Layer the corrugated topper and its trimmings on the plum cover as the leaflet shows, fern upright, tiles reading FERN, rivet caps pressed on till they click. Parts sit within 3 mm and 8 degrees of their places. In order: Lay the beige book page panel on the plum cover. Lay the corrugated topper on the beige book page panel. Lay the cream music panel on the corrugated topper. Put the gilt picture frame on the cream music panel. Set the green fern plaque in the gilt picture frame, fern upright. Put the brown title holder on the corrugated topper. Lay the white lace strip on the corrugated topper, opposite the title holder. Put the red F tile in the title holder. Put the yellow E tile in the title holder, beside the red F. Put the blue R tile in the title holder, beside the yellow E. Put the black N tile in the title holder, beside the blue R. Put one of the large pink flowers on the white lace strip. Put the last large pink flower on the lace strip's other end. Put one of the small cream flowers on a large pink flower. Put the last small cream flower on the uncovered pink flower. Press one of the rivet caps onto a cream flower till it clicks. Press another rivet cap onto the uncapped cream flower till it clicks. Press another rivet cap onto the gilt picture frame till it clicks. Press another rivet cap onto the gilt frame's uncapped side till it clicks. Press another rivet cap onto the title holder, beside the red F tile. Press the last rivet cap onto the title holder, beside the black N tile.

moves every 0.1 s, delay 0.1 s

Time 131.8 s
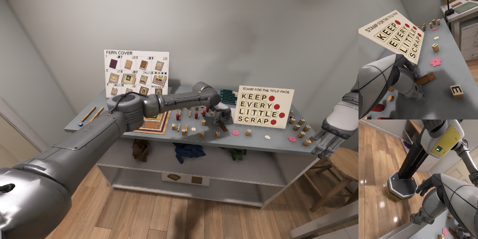C541 R618594325500600500421500439062t512512634i526590636m507590635r489543571e649536260 L554631391506599487406501466009t517468622i518431624m507453580r489456571e456569339 E508541

Lt500499500i500503500
Lt500497499i500503498r500500499
Lt500495498i501505497m500500497r500500497
hold
Lt501494499m500500496r500500497
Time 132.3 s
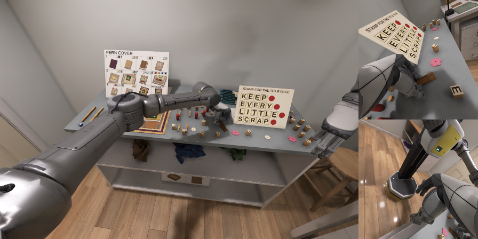C541 R618594326500600500421500439062t512512634i526590636m507590635r489543571e649536260 L554631391506599488406501466006t517466622i518433623m507453578r489456569e456569339 E508541

Lm500500497r500500497
L499498498m500500497r500500497
L499496498t501494498i501505499m500500497r500500497
L499493499t501493497i501507498m500500497r500499497
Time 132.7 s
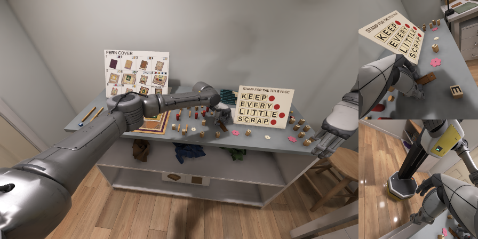C541 R618594326500600500421500439062t512512634i526590636m507590635r489543571e649536260 L554631391506599487406501466006t517465623i518433623m507453574r489456566e456569339 E508541

L499490499e503493501
L499488499t501493498m500500497r500499497
L498487498
L498491498
